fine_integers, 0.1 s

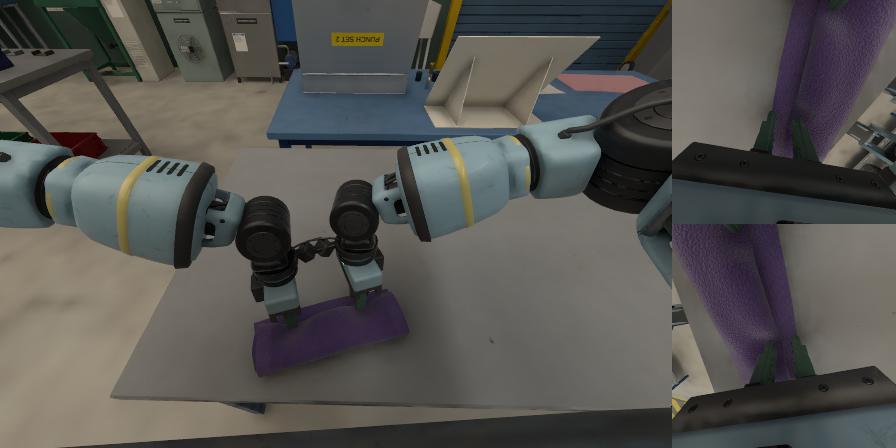R 411 -57 23, -20 -6 -98, 95 22 -21, 22. L 383 72 23, -19 -4 -98, -96 -21 20, 22. Base. Head -3 48. Camera 203 -4 476, 67 -3 -74, -5 -100 0
41134,-5749,2266,-18658,-23579,2561,2172,38336,7216,2272,23247,-18666,-1833,2183,0,0,0,-520,8398

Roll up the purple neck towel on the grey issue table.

41246,-5748,2072,-18665,-23572,2558,1945,38396,7307,1921,23251,-18677,-1829,1949,14,1,0,-528,8398
